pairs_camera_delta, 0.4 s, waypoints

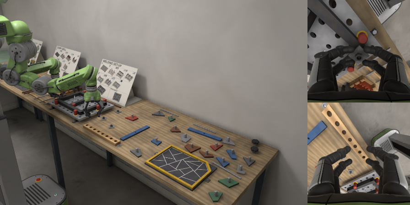R -351 68 1596, -1 91 41, -97 9 -22, 37, tips 19 -27 147, 18 27 147, -18 26 146, -18 -26 146. L -707 -42 2016, -1 91 42, -100 1 -5, 18, tips 19 17 131, 18 -17 130, -18 -16 130, -18 17 131. Base. Camera 873, 0 -91 -41

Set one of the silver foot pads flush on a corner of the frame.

R: position x=+0 y=+0 z=+0 rotation rx=+0.0 ry=-0.7 rz=-0.5 grip=-1 thumb thumb_x=+0 thumb_y=+1 thumb_z=+0 index index_x=+0 index_y=-1 index_z=+0 middle middle_x=+0 middle_y=-1 middle_z=+0 ring ring_x=+0 ring_y=+0 ring_z=+0 | L: position x=+0 y=+7 z=+3 rotation rx=-0.2 ry=+0.1 rz=-0.2 grip=-15 thumb thumb_x=+0 thumb_y=-7 thumb_z=-4 index index_x=+0 index_y=+13 index_z=-7 middle middle_x=+0 middle_y=+13 middle_z=-7 ring ring_x=+0 ring_y=-14 ring_z=-7 | base forward=+0 left=+0 turn_left=+0.0
